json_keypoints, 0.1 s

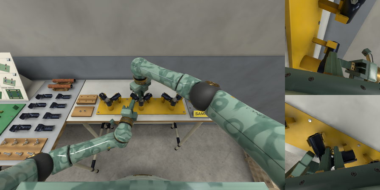R 538 9 85, 1 -1 -100, 65 -76 1, 9. L 495 56 78, 98 -18 -8, 10 10 99, 0. Base. Head 0 50. Camera 123 0 586, 64 0 -77, 0 -100 0
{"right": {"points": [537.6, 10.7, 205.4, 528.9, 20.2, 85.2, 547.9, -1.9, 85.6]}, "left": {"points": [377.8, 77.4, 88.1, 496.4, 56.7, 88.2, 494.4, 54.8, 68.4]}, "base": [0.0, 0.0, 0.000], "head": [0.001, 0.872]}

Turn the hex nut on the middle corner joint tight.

{"right": {"points": [535.0, 13.4, 205.8, 528.5, 20.7, 85.8, 541.6, 5.5, 85.9]}, "left": {"points": [372.3, 70.7, 87.2, 490.9, 49.8, 87.6, 489.0, 47.8, 67.8]}, "base": [0.0, 0.1, 0.000]}
